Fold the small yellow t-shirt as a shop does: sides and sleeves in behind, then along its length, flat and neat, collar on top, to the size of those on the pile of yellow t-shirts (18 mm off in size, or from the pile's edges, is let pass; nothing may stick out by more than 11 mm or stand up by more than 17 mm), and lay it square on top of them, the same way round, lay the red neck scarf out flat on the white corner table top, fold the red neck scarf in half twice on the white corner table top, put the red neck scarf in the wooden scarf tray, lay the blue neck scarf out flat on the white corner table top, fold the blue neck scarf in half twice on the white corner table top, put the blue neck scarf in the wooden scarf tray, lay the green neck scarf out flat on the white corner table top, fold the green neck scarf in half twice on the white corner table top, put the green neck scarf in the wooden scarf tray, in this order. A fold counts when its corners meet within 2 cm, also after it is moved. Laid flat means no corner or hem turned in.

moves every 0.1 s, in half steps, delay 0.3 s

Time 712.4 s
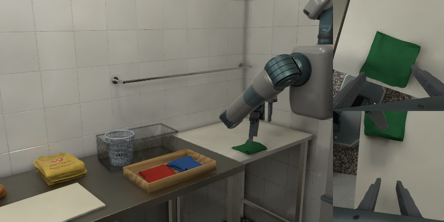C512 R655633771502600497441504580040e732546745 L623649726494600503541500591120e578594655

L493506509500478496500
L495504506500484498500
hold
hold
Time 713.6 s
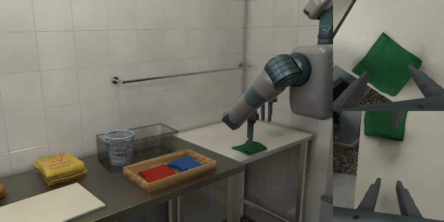C512 R655633771502600497441504580040e732546745 L620654730500600500515500599105e580595655

L498532498502500500500
L498524498
L500516496
L500512496
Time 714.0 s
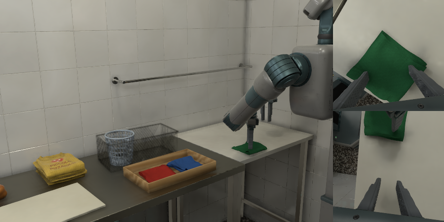C512 R655633771502600497441504580040e732546745 L620661730500600499515501599105e581597654

hold
hold
hold
hold
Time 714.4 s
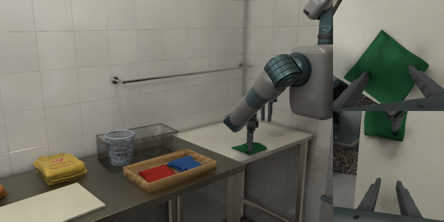C512 R655633771502600497441504580040e732546745 L620664730500600500515500599105e582598653

L498498498500504500500
L498498498500510500500
L494498499500518500500
L492498497500526500500
L490498497500534500500
L488498497500542500500
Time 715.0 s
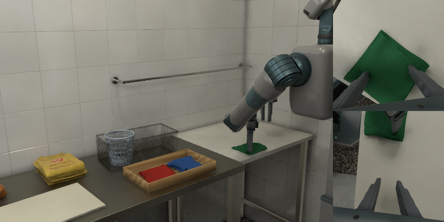C512 R655633771502600497441504580040e732546745 L620665730500600500516500599105e582598653

L488498497500546500500
L486498497500548500500
L486498497500548500500
L488498495500548500500
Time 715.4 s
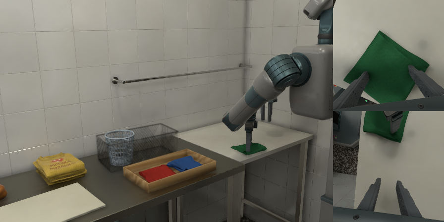C512 R655633771502600497441504580040e732546745 L618665730500600500534500594105e580597654

L488496495500548500500
L489498493500548500500
L489498491500548500500e480482506
L489498491500548500500
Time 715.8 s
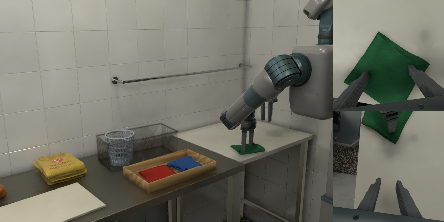C512 R655633771502600497441504580040e732546745 L616665730500600500557500582105e577595654

L487498491500548500500
L487496491500546500500
L489498491500546500500
L489498491500546500500
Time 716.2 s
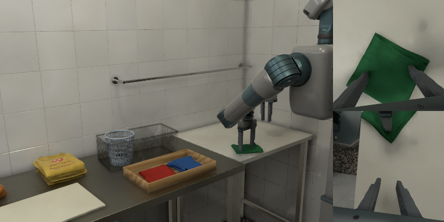C512 R655633771502600497441504580040e732546745 L614665729500600500577500563105e574593654

L487498489500548500500
L487498489500548500500
L487498489500548500500
L489498489500548500500
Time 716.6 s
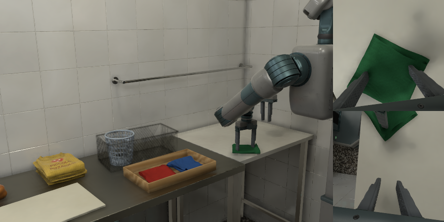C512 R655633771502600497441504580040e732546745 L613665729500600500591500541105e571591654

L489498489500548500500
L489498489500548500500
L489498489500548500500
L489498487500548500500
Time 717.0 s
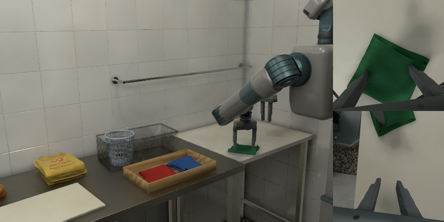C512 R655633771502600497441504580040e732546745 L611665727500600500599500515105e567590654

L489498485500548500500
L489498485500546500500e480482502
L489498485500546500500
L491498485500548500500
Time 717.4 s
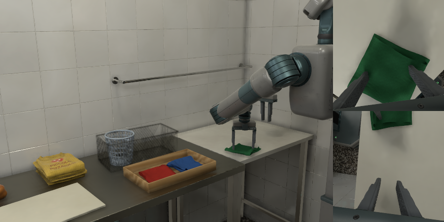C512 R655633771502600497441504580040e732546745 L609665726500600501599500488105e564588653

L491498485498548500500
L491498483500548500500
L491498483500548500500
L491498483500548500500
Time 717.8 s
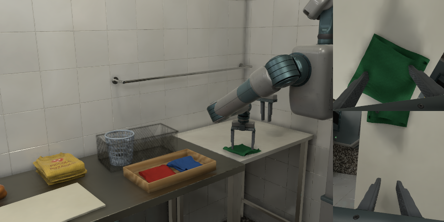C512 R655633771502600497441504580040e732546745 L608665724500600501594500466105e561586653

L493496483500548500500
L493498483500546500500
L492498481500546500500
L494498480500548500500
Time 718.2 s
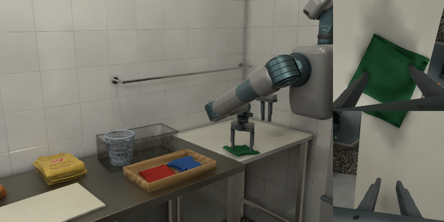C512 R655633771502600497441504580040e732546745 L606665722500600500579500439105e558584652

L496498480500548500500
L498498478500548500500
L500498476500548500500
L500498476500548500500
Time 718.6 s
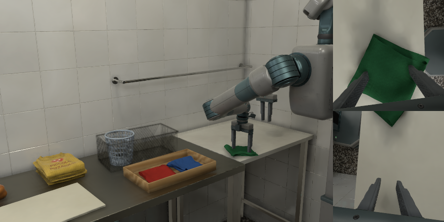C512 R655633771502600497441504580040e732546745 L605665720500600500563500423105e555582651

L500498474500548500500
L502498474500546500500
L502498476500544500500
L504498476500542500500
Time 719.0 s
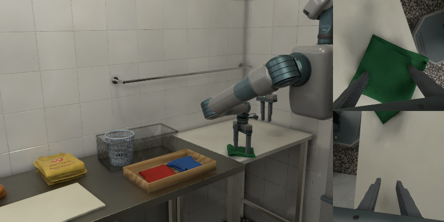C512 R655633771502600497441504580040e732546745 L605665716500600500537500407105e552581650

L504498478500538500500e492486503
L506498479500532500500
L504498482500526500500
L503498486500518500500
